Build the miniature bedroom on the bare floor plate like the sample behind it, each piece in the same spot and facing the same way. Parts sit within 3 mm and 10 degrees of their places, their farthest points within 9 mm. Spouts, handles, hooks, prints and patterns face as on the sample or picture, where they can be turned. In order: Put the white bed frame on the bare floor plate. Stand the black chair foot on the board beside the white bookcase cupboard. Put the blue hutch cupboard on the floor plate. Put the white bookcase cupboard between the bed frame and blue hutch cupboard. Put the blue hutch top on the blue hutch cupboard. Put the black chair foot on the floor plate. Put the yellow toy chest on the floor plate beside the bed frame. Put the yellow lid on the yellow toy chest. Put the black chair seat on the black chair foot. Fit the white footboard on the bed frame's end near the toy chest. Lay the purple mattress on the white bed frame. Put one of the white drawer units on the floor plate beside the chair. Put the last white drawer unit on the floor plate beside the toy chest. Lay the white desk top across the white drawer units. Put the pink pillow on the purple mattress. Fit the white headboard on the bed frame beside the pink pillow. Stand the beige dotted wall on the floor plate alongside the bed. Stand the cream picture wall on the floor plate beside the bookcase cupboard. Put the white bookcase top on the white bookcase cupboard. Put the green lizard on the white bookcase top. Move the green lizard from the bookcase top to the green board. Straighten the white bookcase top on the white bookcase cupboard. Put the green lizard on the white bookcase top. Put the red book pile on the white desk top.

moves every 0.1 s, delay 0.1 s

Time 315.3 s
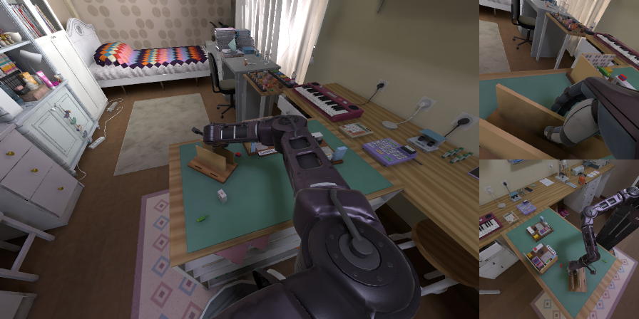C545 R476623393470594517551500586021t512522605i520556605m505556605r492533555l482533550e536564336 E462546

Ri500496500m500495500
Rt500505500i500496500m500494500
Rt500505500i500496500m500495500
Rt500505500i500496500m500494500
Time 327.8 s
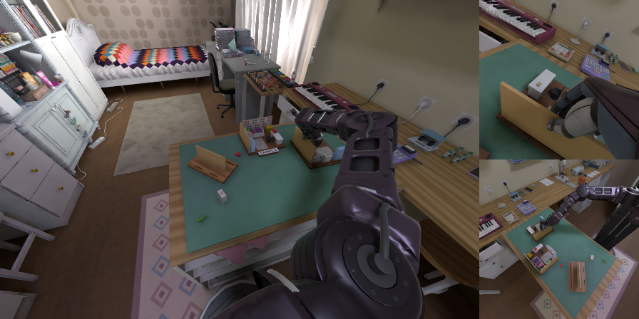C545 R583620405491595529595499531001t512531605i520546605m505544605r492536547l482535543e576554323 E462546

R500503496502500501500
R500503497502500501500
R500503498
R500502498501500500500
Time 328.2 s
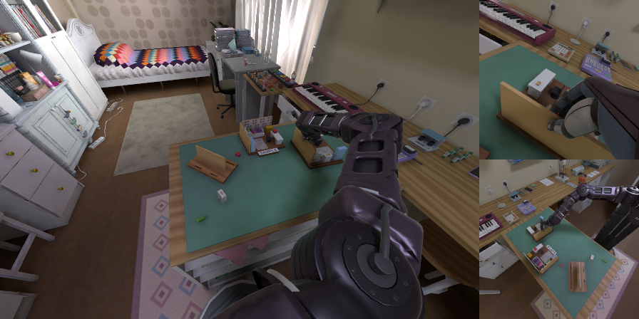C545 R584621405491594533595499531001t512531605i520546605m505544605r492536547l482535543e578554321 E462546

hold
hold
Rt500518493i498492496m500489494
R499501499t502530485i497486493m499484489r500500501l500500501
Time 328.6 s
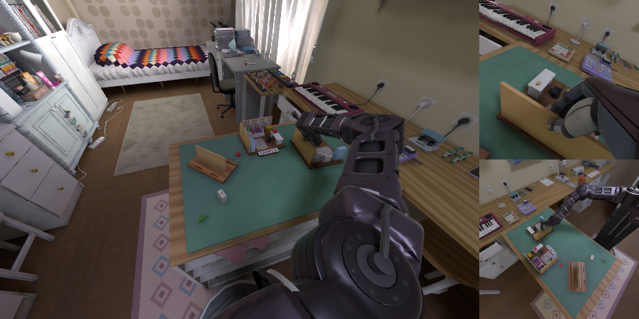C545 R584621404491594533595499531001t512531605i520546605m505544605r492536547l482535543e578554321 E462546

Rt504538477i496482490m497481486
R499502499t504539476m496482488r499500500
R500504499m497481487
R500506499l500500499
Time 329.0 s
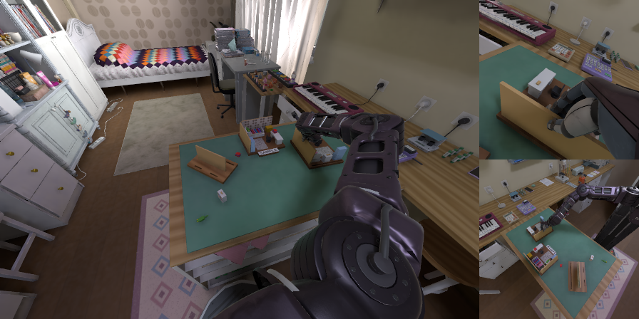C545 R584622404490594533595499531000t513532605i520545605m505543605r491536548l481535543e578555321 E462546

R499507498r500501499
R499508498500500499500e499505499
R499508498
R499509499
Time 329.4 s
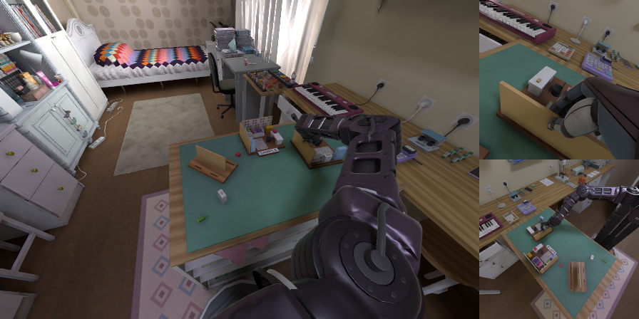C545 R584623404491594534595498531000t513532605i520545605m505543605r491536547l481535543e578556322 E462546

R500510499
R500512499t505539475m498482488
hold
hold
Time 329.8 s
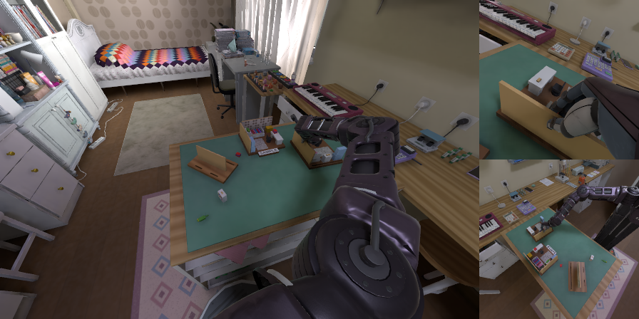C545 R584624405491593535595498531000t514533605i520545605m505544605r491536547l481535542e578556323 E462546

hold
R500507500t502522491i497491496m499490495
R500503500t500499500i500499500m500499500
R500502500t500498500i500502500m500502500
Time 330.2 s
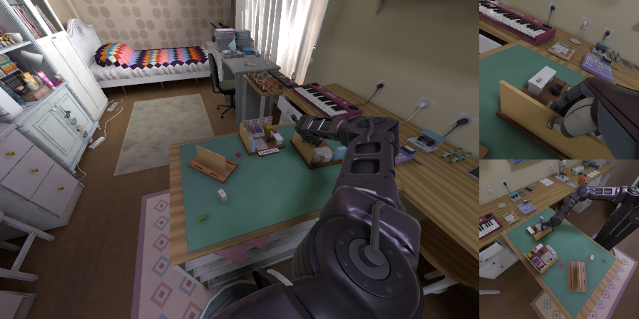C545 R584624405491594534595498531000t514533605i520546605m505544605r491536547l481535542e578556322 E462546

R499501499t500496500i501504500m500504500
Rt499495500i500507500m500507500r500500501l500500501
R499497499t499495499i500507500m500507500r500497503l501497503
R499491499t499497499i500503500m500504500r500499504l500499504
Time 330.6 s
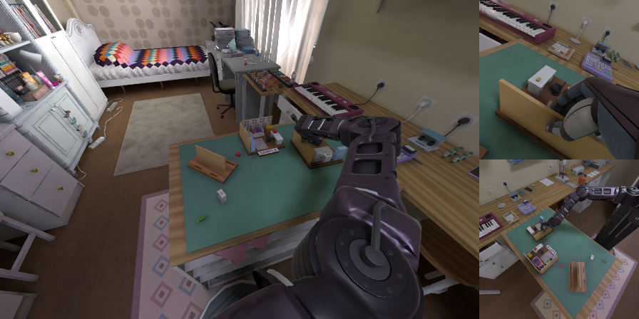C545 R583623404491594533595498531012t514527605i520552605m505551605r491536548l481534544e578556321 E462546

R499486499r500498506l501499505
R499485499t499500500l501500504
R499487499r500499504l501499503
Rl500500501
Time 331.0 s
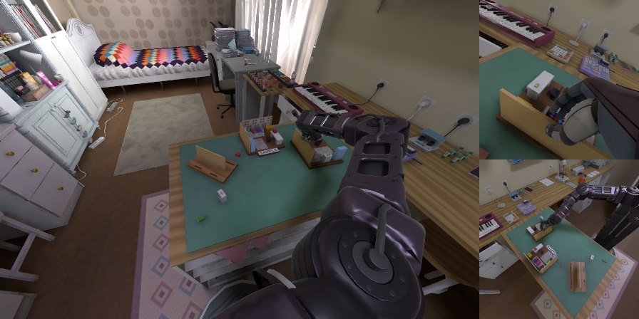C545 R583618404491594533595498531014t513525604i520553605m505552605r491534553l482533548e580555320 E462546

R500498500l500500501
Rr500500501
hold
R498499499500499500500t500497500i500504500m500504500
R490492498499498500500
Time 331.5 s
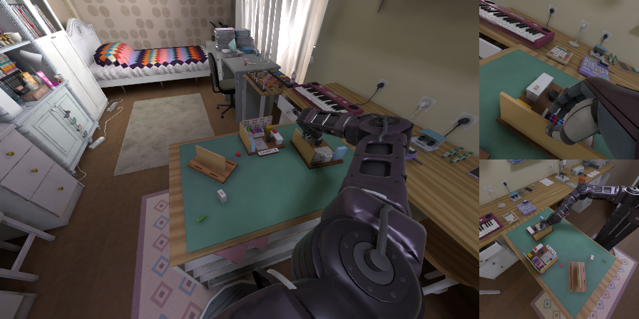C545 R583617404491594533595498531014t513526604i520553605m505552605r492534555l482533550e580554319 E462546

R480484497498496499500
R466484496497493499500
R455489495496491499500
R448494495496490498500
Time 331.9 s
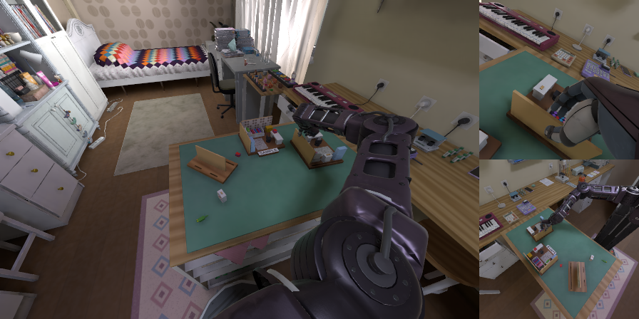C545 R575612403490595530593498537021t512523604i520556605m505556605r492534555l482533550e580553319 E462546

R447497495496490498500
R446499495495490498500
R446499494495490498500
R445499494495490498500
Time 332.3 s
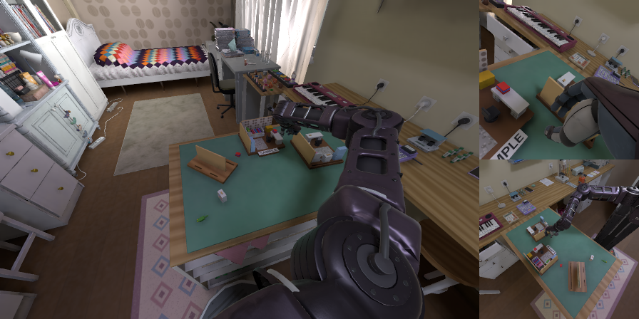C545 R550609401489597522586498552021t512523604i520556605m505556605r492534555l482533550e572552325 E462546

R445499494496490498500e471492515
R446499494496490497500e468488515
R446499494496490497500e466489514
R447499494496490497500e465490512
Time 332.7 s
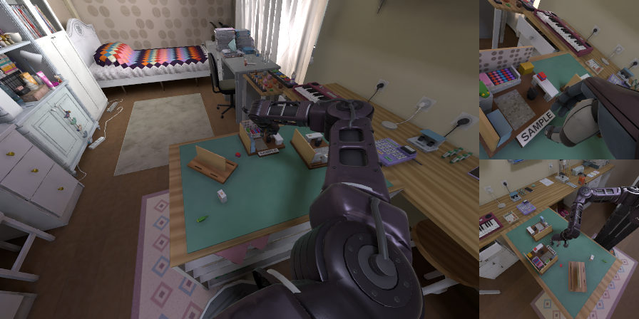C545 R530610399490598515578499562021t512523604i520556605m505556605r492534555l482533550e562550330 E462546

R446498494496490497500e462487510
R446498494496490497500e458488509
R446498494497490497500
R445499494497489497500e457494504
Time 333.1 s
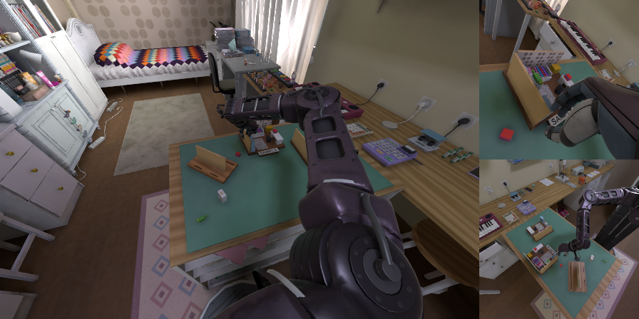C545 R507608396493600507568499573021t512523604i520556605m505556605r492534555l482533550e545545335 E462546

R447500494497490497500e454492501
R450503494497491496500
R454507494498491497500
R470515496499494498500
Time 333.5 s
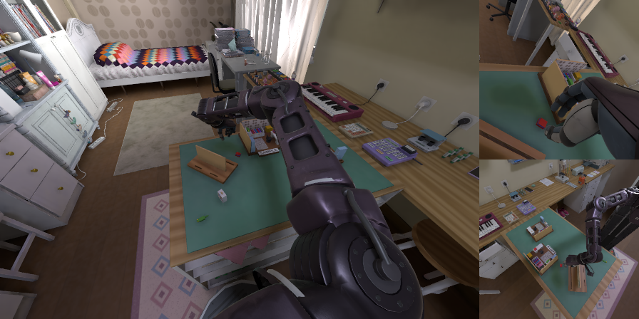C545 R484609394498600502556500583021t512523604i520556605m505556605r492534555l482533550e525544336 E462546

R485519498499497499500
R496514498
R499505498
hold
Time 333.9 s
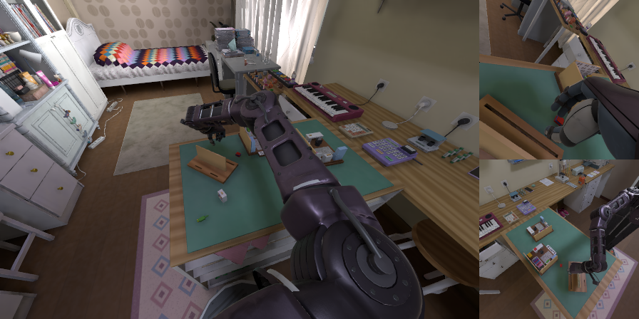C545 R476615393500600499551500586021t512523604i520556605m505556605r492534555l482533550e517549336 E462546

R500500499
R499500498
R497497491501499500500
R493494483
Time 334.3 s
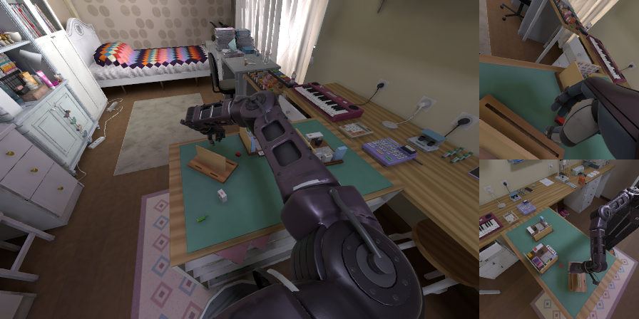C545 R475615392500600500551500586021t512523604i520556605m505556605r492534555l482533550e517548336 E462546

R490495477e501488499
R489499475e497487498
R492507481499500500500e494491498
R496514490e494500499
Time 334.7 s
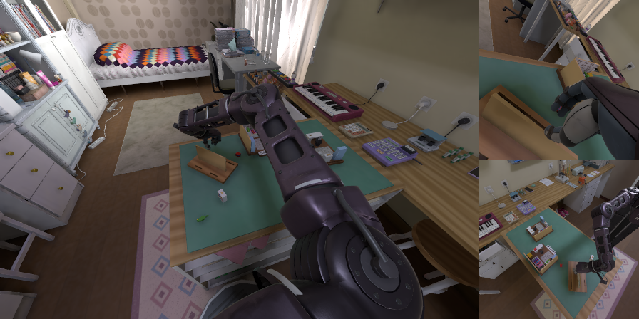C545 R471614384500600500550500586021t512523604i520556605m505556605r492534555l482533550e516544335 E462546

R498517496e496504499
R500516498e496506500
R500515499e499508500
R500512499e499506500
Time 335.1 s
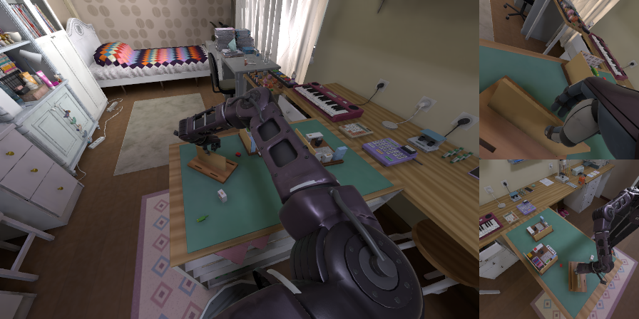C545 R471621383500600500550500586021t512523604i520556605m505556605r492534555l482533550e514546335 E462546

R500507499
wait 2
Rt500504500i500496500m500496500
hold
Rt500504500m500496500
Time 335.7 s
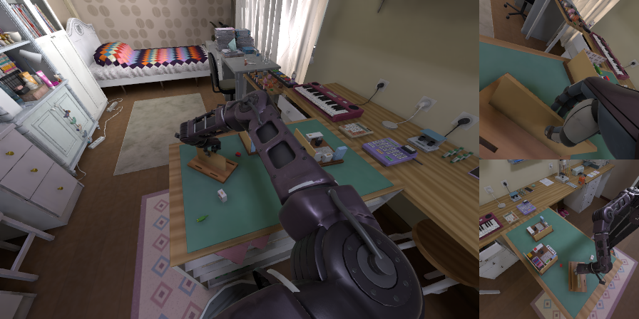C545 R471623383500600500550500586020t512523604i520556605m505556605r492534555l482533550e514548335 E462546

Rt500504500i499496500m500496500
Ri500496500m500496500
Rt500503500m500496500
R500501498t500504500i500496500m500495500
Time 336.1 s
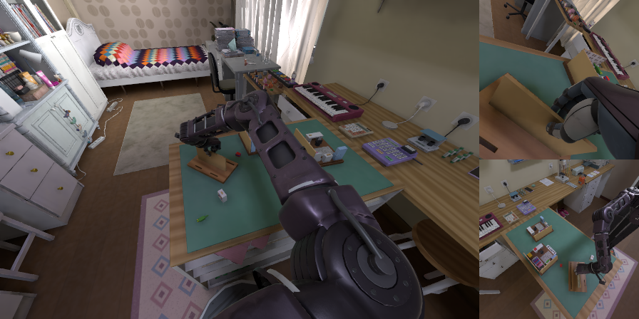C545 R471623383500600500550500586009t513528604i520551605m505550605r492534555l482533550e514548335 E462546

Ri500496500m500495500
Rt500504500i500496500m500495500
Rt500499500i500496500m500501500
hold
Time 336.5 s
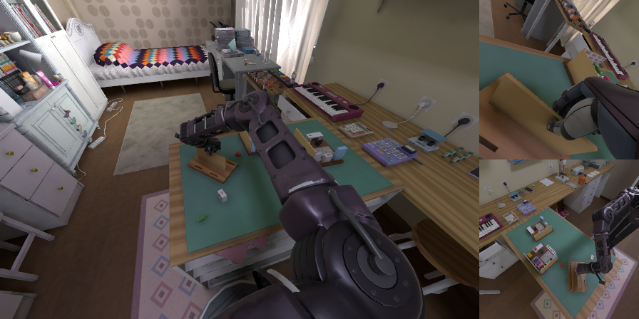C545 R471623383500600500550500586003t513530605i520546605m505546606r492534555l482533550e514548335 E462546

Rt500507498i499499499m500497498
Rt501513496i498497498m500493497r500500498l500500498
Rt501516495i498495498m499492497l501500498
R500499499i499494498m499493497r500500497
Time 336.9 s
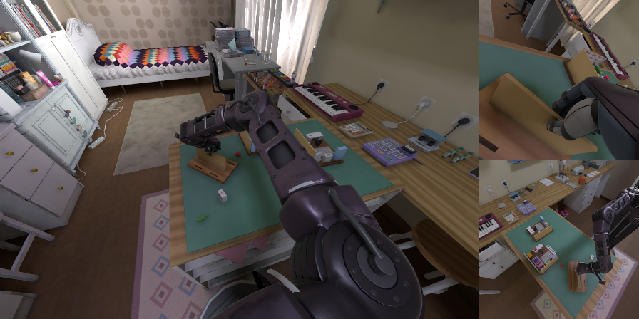C545 R471623383500600500550500586002t513531604i520546605m506546605r492534555l482533549e514548335 E462546

R500493499l501501498
R499487499r500500498
R499485498r500500498l500500498
R500486498
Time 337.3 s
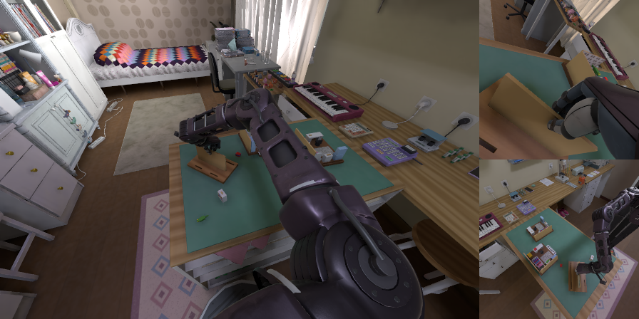C545 R471620383500600500550500586001t512532604i520546605m505546605r492534552l482534547e514547335 E462546

R500491499r500500498l500500498
hold
Rm500492496r500500498l500501498
R500500499
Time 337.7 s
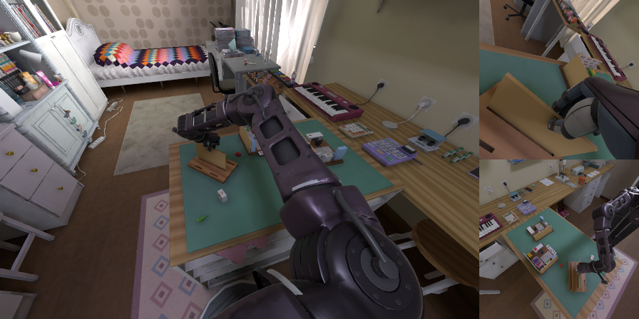C545 R471616383500600500550500586001t512532604i520546605m505546605r492533550l482534545e515545335 E462546

hold
Rt501513495r500501499l500501499
hold
R501500499
hold
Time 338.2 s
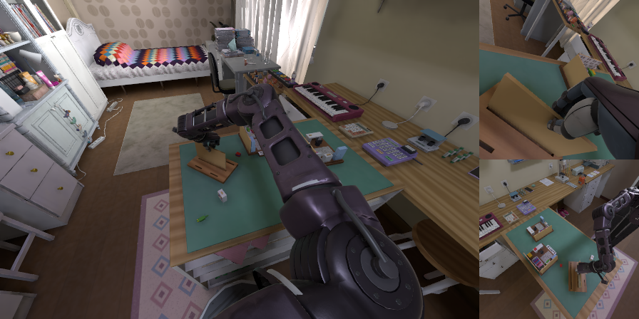C545 R471616383500600500550500586001t513532604i520546605m506545605r492534548l482535543e516545335 E462546

Rr500501499
hold
hold
R505488498500499500500
R512475498500497500500
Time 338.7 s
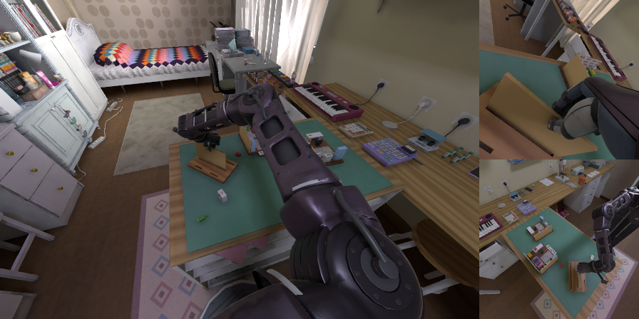C545 R472616382500600500550500586001t513532604i520546605m506545605r492535547l482535543e517543335 E462546

R525470498501495500500
R538473498501494499500e545477500
R548480499500493499500e553481497
R552486499500492499500
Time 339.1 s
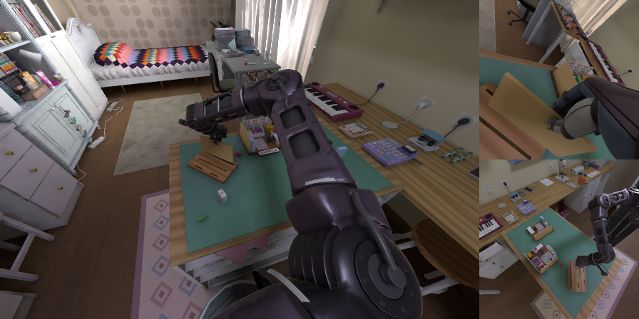C545 R481605382500600501545499589001t513532604i520546605m506545605r492535547l482535543e529537336 E462546

R553491499500492499500
R553493498500492499500
R554494498500492499500
R554495498500492499500
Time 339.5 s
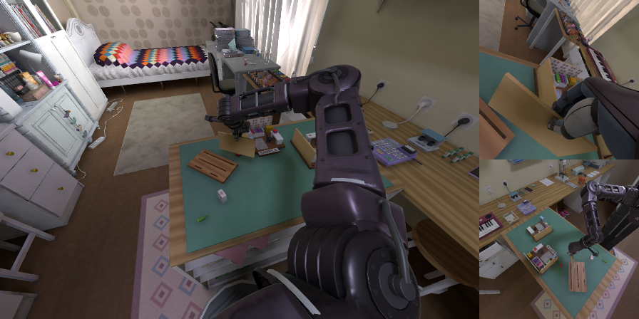C545 R504600382501600501534499594001t513532604i520546605m506545605r492535547l482535543e554535332 E462546

R554495498500492499500
R553495498500492499500e552530471
R554495498500492499500e547534468
R555495499500492499500
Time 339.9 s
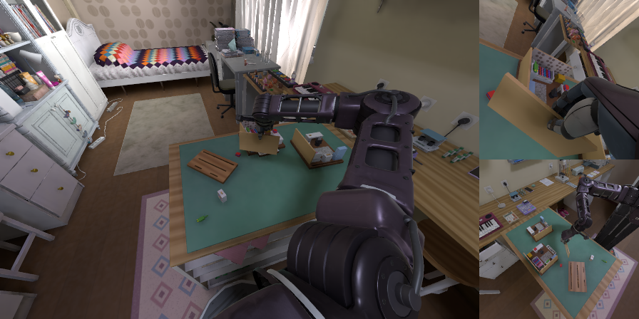C545 R527598382502600502522498598001t513532604i520546605m506545605r492535547l482535543e578544321 E462546

R554494499501492499500
R554494499501492499500t502513496m498492496r499501499e527523468
R554495499500492499500
R553495499500492499500
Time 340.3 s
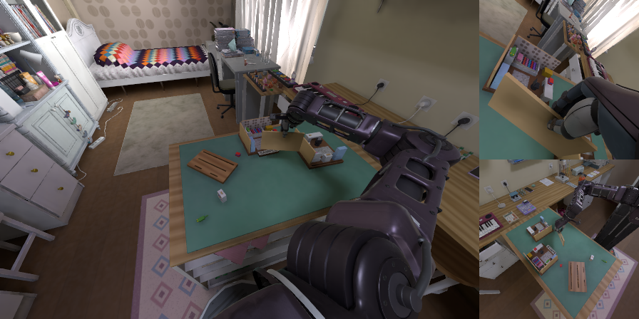C545 R551595382502600503510497599001t513532604i520546605m506545605r492535547l482535543e593557306 E462546

R553495499501492499500
R553495499501492499500
R554495499501491499500
R553496500501491499500e504508489
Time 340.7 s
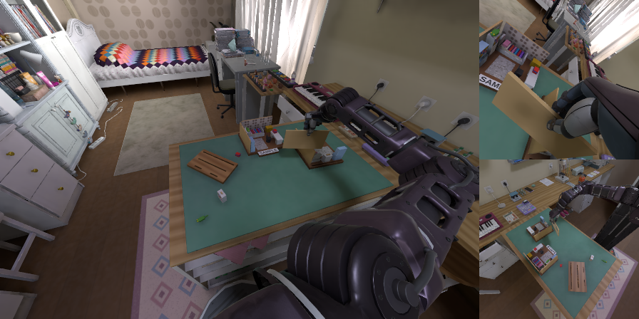C545 R575593381503600504498496600001t513532605i520546605m504545605r491536547l482535543e599563295 E462546

R553501500501492498500e502506493
R551508500501492498500e500504498
R547519499501492499500
R540530499501493499500
